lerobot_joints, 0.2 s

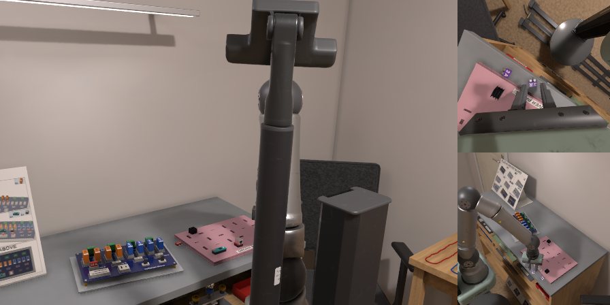R joints 22 9 -18 131 4 41 96, 314 -224 36, -1 0 -100, -65 76 1, 27. Torso joints 439. Base. Camera -530 623 625, 75 -61 -25, -62 -78 4
{"j1.pos": 22.0, "j2.pos": 8.9, "j3.pos": -18.3, "j4.pos": 131.2, "j5.pos": 4.0, "j6.pos": 40.7, "j7.pos": 95.9, "grip.pos": 24, "t1.pos": 438.9, "forward.pos": 0.0, "left.pos": 0.0, "turn_left.pos": 0.0}

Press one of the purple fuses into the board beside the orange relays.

{"j1.pos": 22.2, "j2.pos": 9.8, "j3.pos": -18.2, "j4.pos": 131.6, "j5.pos": 4.8, "j6.pos": 39.3, "j7.pos": 95.5, "grip.pos": 24, "t1.pos": 438.9, "forward.pos": 0.0, "left.pos": -0.2, "turn_left.pos": 0.0}
